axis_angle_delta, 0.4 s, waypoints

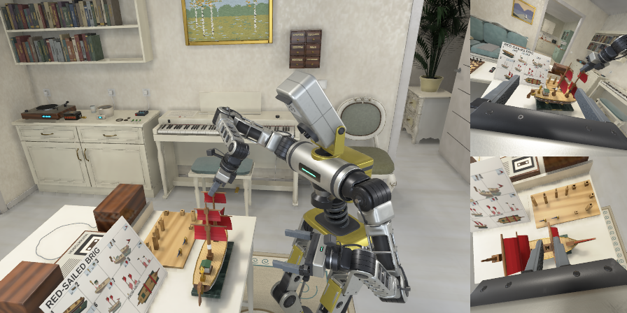R 409 -205 1085, 42 -32 -85, -60 -80 0, 20. L 374 218 1103, 62 -78 -7, -77 -62 13, 110. Base. Camera 808 814 1725, -40 -81 -42, -89 46 -4

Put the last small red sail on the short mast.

right position: 0.4 0.5 -3.5; rotation: -0.87 0.50 0.00 1.6; gripper: 0.0
base: 0.0 0.0 0.0
